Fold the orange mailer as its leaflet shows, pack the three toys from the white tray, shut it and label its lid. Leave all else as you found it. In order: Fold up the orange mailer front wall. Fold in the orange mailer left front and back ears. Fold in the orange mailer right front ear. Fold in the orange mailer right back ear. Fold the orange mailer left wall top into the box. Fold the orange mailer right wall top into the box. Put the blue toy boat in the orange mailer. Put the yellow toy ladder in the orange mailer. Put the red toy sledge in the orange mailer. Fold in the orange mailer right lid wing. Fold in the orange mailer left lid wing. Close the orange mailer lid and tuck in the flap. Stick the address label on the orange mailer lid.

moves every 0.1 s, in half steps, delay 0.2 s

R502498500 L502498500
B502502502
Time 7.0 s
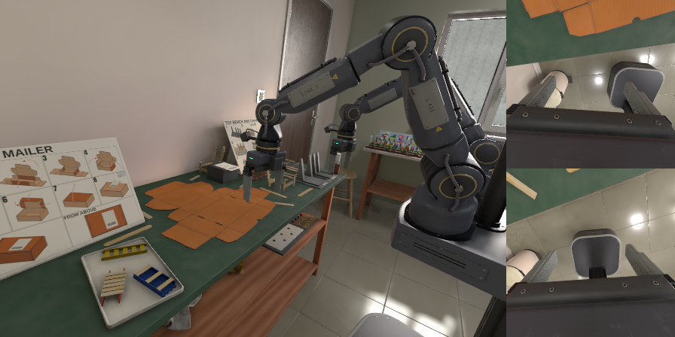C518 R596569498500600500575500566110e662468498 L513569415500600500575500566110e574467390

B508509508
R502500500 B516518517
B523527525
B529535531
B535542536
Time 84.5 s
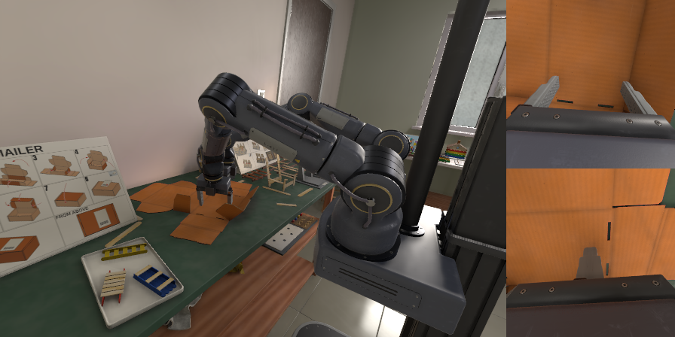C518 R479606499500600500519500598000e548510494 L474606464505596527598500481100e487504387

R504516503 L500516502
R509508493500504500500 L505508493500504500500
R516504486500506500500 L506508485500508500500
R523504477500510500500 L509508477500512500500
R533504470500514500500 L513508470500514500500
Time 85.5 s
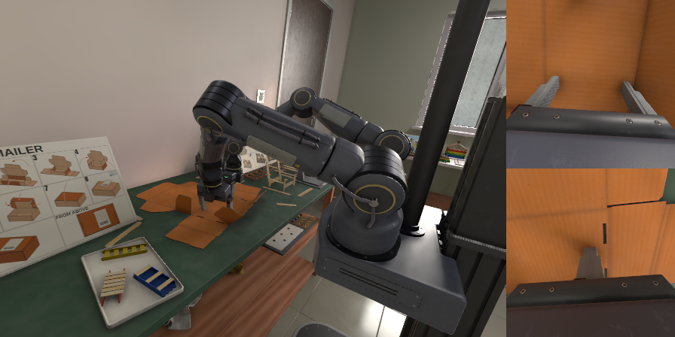C518 R487611493499600500538500593000e550504493 L476610459511596526593500462100e485508382

R525502473498512500500 L511508476500512500500
R516484484 L509512487
R511458495500502498500 L503516494498502500500
R523426505 L503518494
R543410509
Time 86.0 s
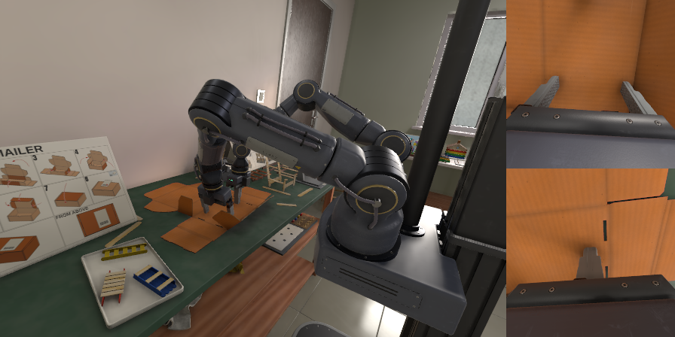C518 R494610486500600500549500587000e551498490 L478610454514596525587500451100e484508377

R567414504503500506500e576418509
R584436496505500509500
R599464486510500515500
R608486477513500521500
R612498473513500525500
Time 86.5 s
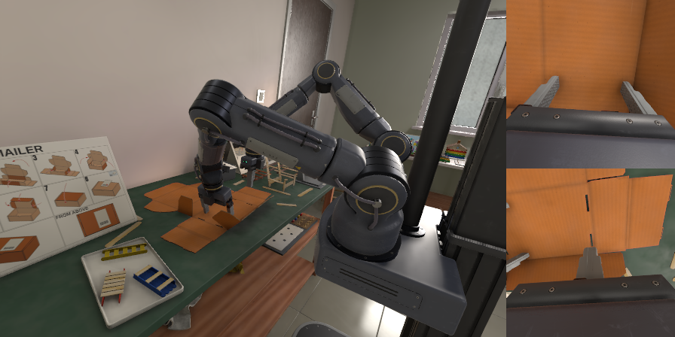C518 R507590486496600502549500587000e567478491 L478610454514596525587500451100e484508378

R604502473513500523500
R580510476508500515500
R550520484505500507500
R533526490502500504500
R533526490
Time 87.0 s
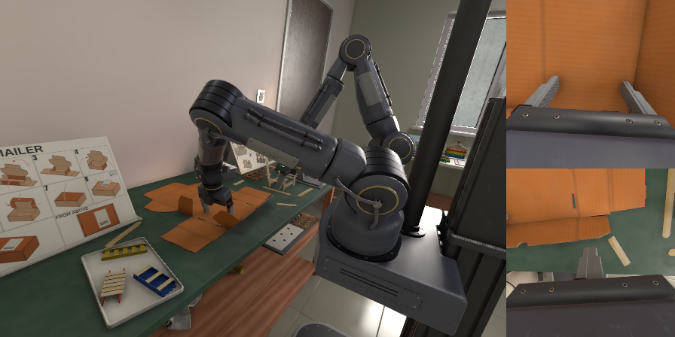C518 R534589480476596513549500587000e580461473 L478610454514596525587500451100e484508378

R527538493502500504500
R514562496
R500558502
R500530504
hold
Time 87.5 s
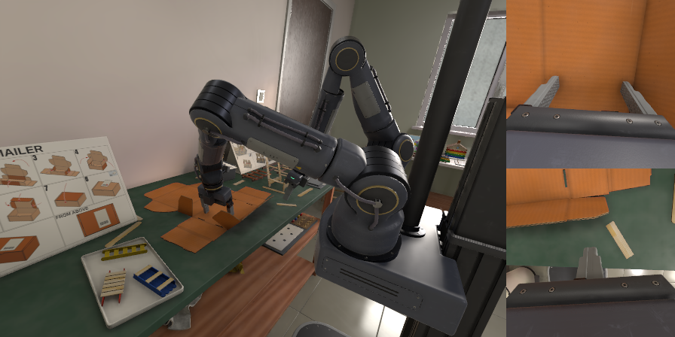C518 R541600477473595515549500587000e561472440 L478610454514596525587500451100e484508378

hold
hold
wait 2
R500500498
hold
hold
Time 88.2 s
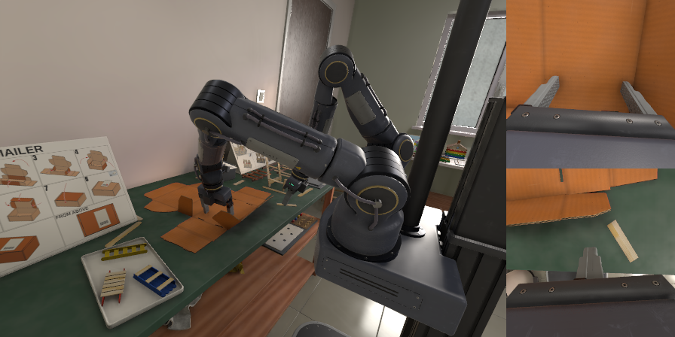C518 R541604478473595515549500587000e556477437 L478610454514596525587500451100e484508378

R502500500
hold
R500502502 L503514496498500500508
R490508513497498494500 L502500496498498500500
R479510527495494491500 L502486498500496500500
R477502527 L508486501500496500500
R480494517 L514492500
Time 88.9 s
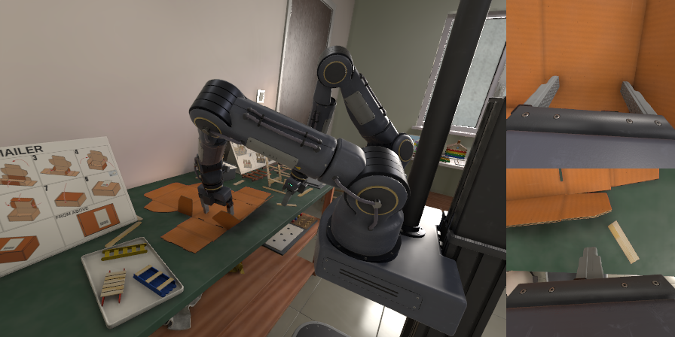C518 R540605479475596514548500588000e556476441 L478610453514596524588500452100e484507378

R489494505 L512502499
R496498502 L506508499
L502516500
L502520502
L504518500
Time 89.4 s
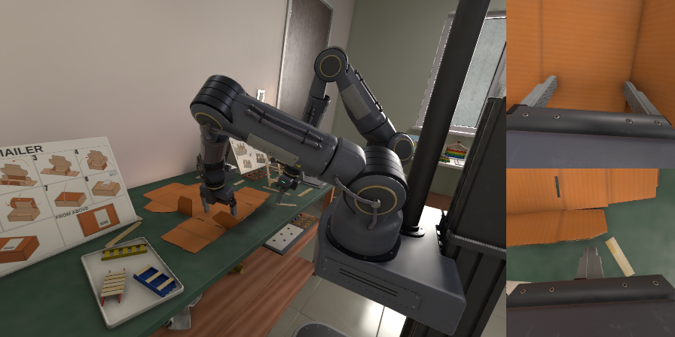C518 R535605483477597512547500589000e558473454 L480609454513596524588500453108e485506378

hold
hold
hold
R485498478
R470498455
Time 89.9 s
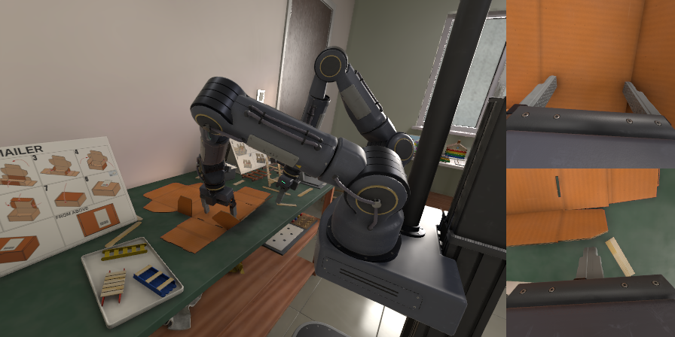C518 R535605483477597512547500589000e558474454 L480610454513596525588500453108e485506378

R466496448
R466496452
R471496475
R476490499
R479484513e520494586
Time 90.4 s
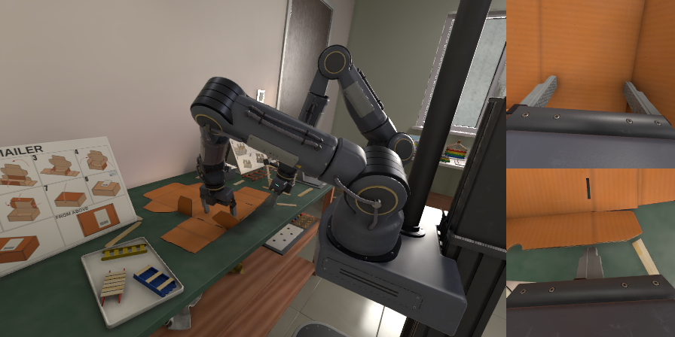C518 R527604472477597512546500589000e559472455 L480610454513596525588500453108e485506378

R479482513e524498582
R477482513e519500558
R477484511e513502545
R477488513e508504533
R482494514e505506526
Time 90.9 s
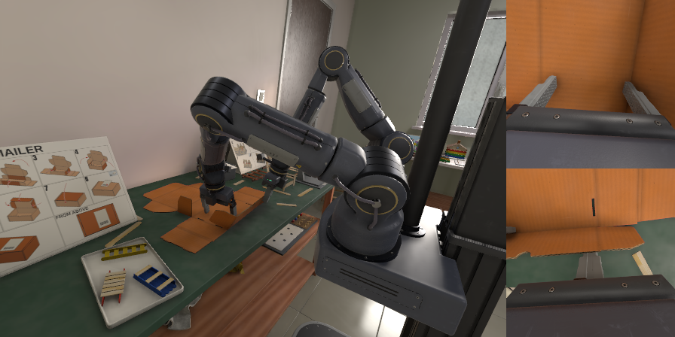C518 R521600475477597512547500588000e564472473 L480610454513596525589500454108e485506378

R501508522e498508514
R520524534e491510505
R527530537e488512499
R529530543e486514500
R529538553e478520501
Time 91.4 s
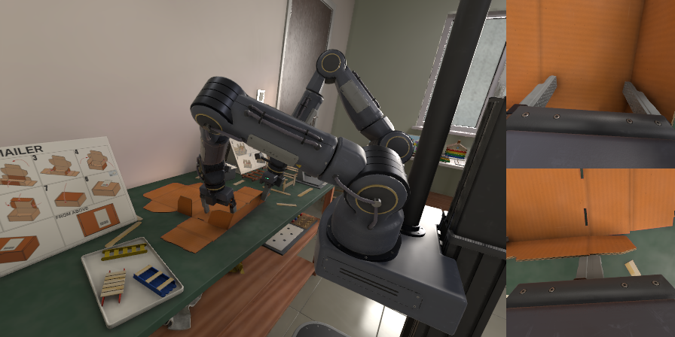C518 R520602480476596512546501589000e564473479 L480610454513596525589500454108e485506379

R524534551e478520501
R513520529e486514500 L505518493
R505506511e494506501
Re500500500
hold
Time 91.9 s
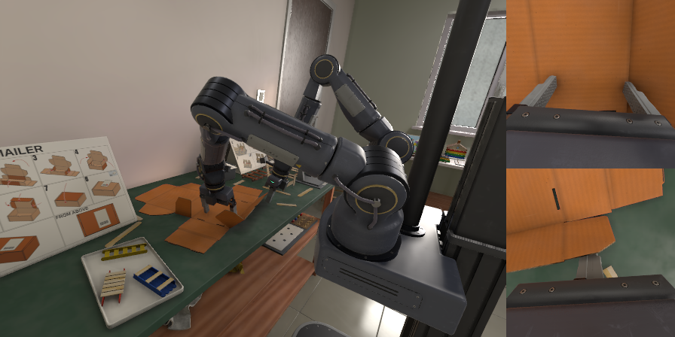C518 R525609491477597512546500589000e561477478 L480610455513596525589500455108e485506379

hold
Re500502502 L509472493501500506460e509474489
Re500502502 L517428492504498514460
Re498500500 L535402492511494523460
L554410481511492527500
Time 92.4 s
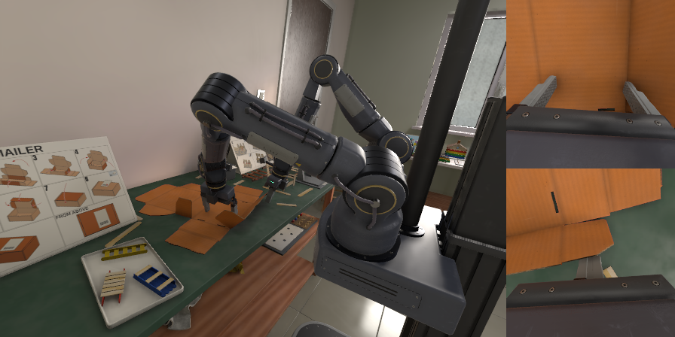C518 R525609491477597512547500588000e561477478 L481606454510596526589503455108e485504378

L564442476511492525460
L564468476509492521460
L562482478508492519465e591424552
Re500502502 L552494482506494515500e581444557
L542508483503496508500e545476543
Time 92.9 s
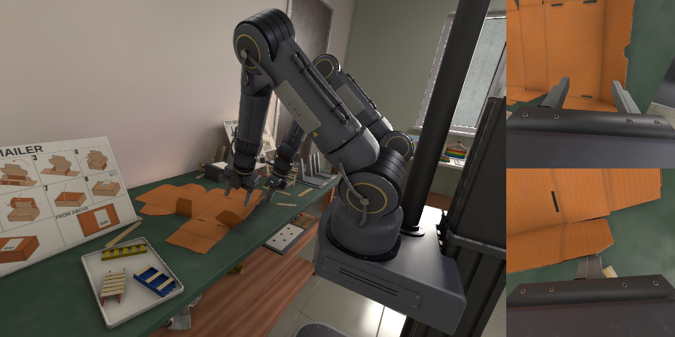C518 R525608491477597512547500589000e561476478 L495589449486593535589527463068e504475378

L535518486503496506500e507500521
L533520486503498506500e476518501
L531518488503498506500
L521526493503498506500
L498546502502498504500
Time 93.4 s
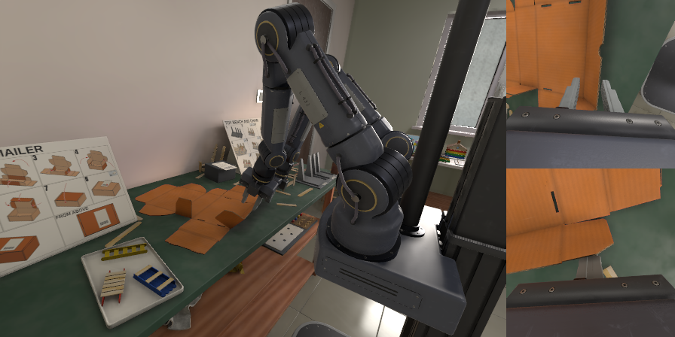C518 R525608491477597512547500589000e561477478 L506592444478590538587535466034e513469386

L481560508
L475558509
L481544506
L492520503
hold
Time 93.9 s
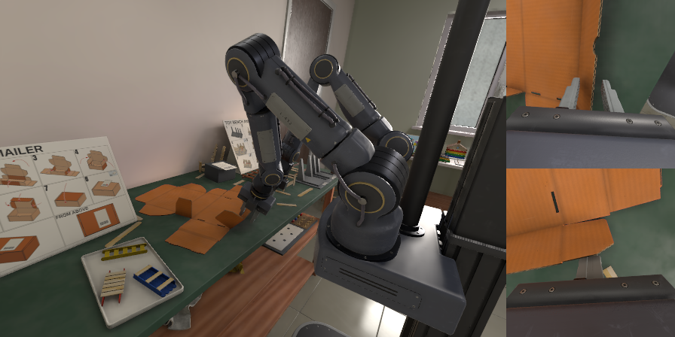C518 R525608491477597512547500589000e561477478 L503605446476589538587537468034e500484389

hold
L498496498497500494486
L494496501495500489478
L488498503494500485500
L483502506494500481473e559464559
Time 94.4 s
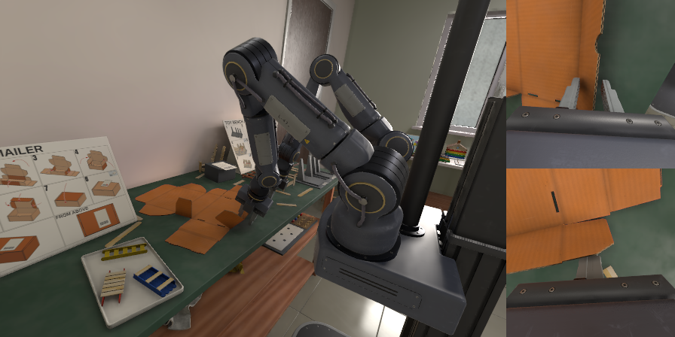C518 R525608491477597512547500589000e561476478 L502606446479590537588534467034e498486389

L481504506493500479500
L486518504491500477500
L483512506494502481500e577508602
L486508500494506483500e549518573
L491506489495512489500e512516533
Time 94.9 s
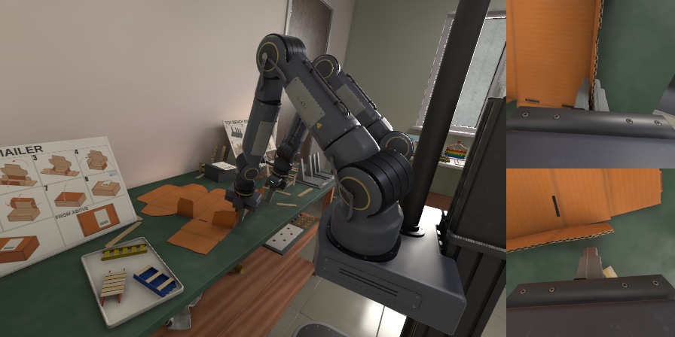C518 R525609491477597512546500589000e561477478 L497608448495595532592516465005e515478406

R502500498 L496506480497518494500e488510501
L497506478498522498500e480506488
L497504478500522500500e480506488
L498510486500514500500e483510496
L500520496500506500500
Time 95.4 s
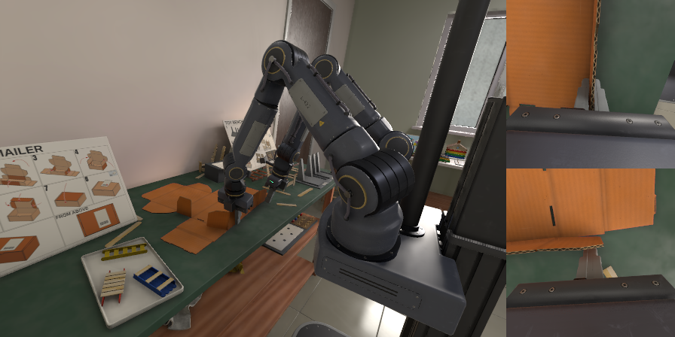C518 R525608491477597512547500589000e561477478 L494609445506596528587509451005e519481414

L502518500
L502516500
hold
hold
R490500501500504498500
R476500505500506496500
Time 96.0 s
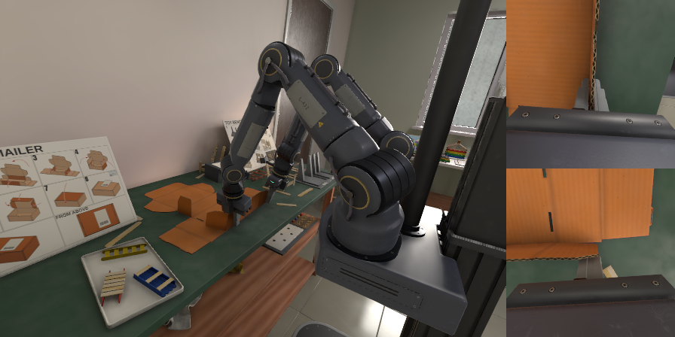C518 R526608491477597512547500589000e560477478 L494610444507596529585509448005e516482413

R465498512495506493500
R458498515492502485500e525542590
R465498512490500485500e514538563 L504516500
R484498502493500493500
hold
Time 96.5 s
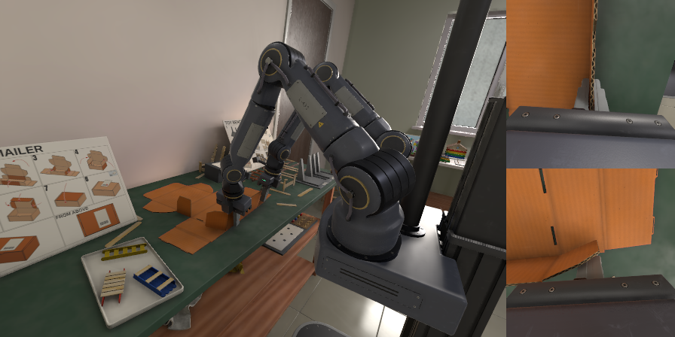C518 R519609493484598510550499587000e566483495 L494610444507596529585510448005e516482413

hold
R467498492497496488500
R433496482489494479500
R427498464490496481500
R441498449495498489500
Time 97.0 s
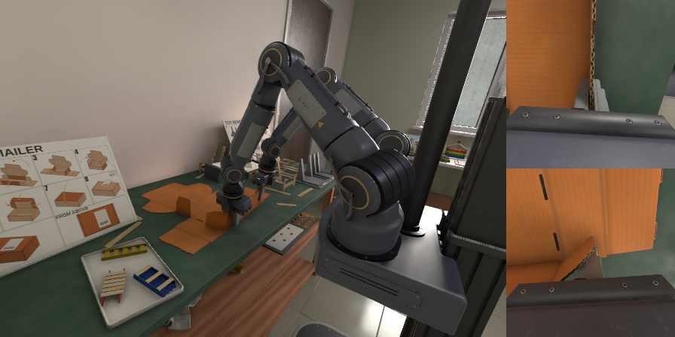C518 R514608493491599506549500587000e565487499 L494610444506596529585510448005e516482413

R464498434498498496500
R485498427
R514498428
R532498434
R526498463
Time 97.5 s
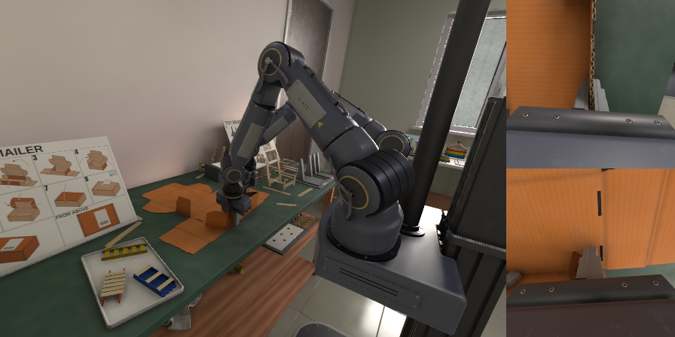C518 R501608479500600500547500588000e555495495 L494610444507596529585510448005e516482413

R510500485e500500500
hold
hold
R506500497
R511500495
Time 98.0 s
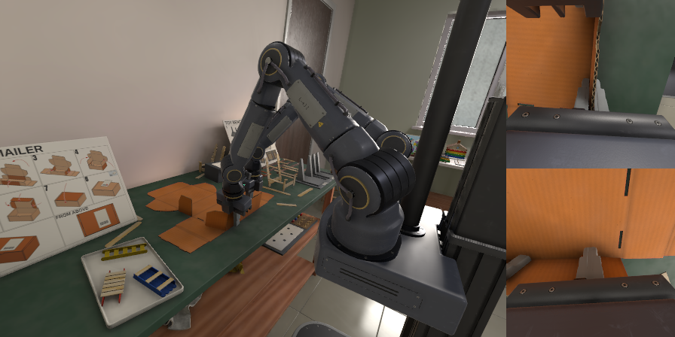C518 R505608470500600500547500588000e555492491 L494610444507596528585509448005e517482413

R515500492
hold
R490500521
R474500551
R480500571
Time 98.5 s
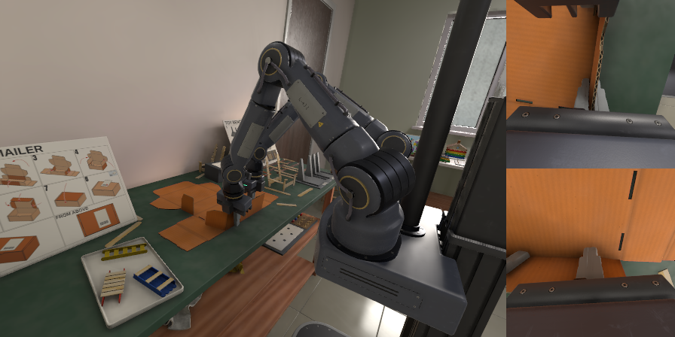C518 R507608469500600500547500588000e555491490 L494610444507596529584509447005e516482413

R501500572
R520500570
R531492561500496502500
R523452542501468508500
R512410517502440514522e572452532
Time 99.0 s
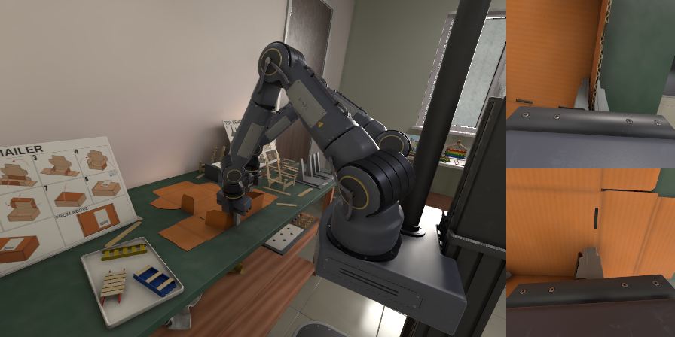C518 R505608486500600500547500588000e559494499 L494610444507596528584509447005e516482413

R505402495502426516500
R506418479500424516500
R507452457500420516500
R509488442502420516500
R508502435502418518500
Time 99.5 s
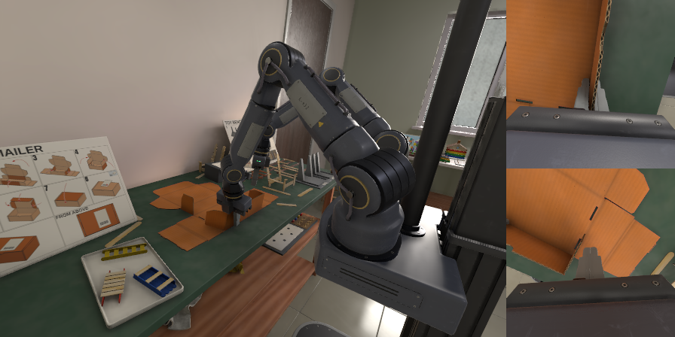C518 R509589490488599497495502600006e577484506 L494610444507596528584509447005e516482413

R508504435500418518500
R510504434500418516500
R511504440500424514500e503530526
R506502463501454510500e502522518
R503500488
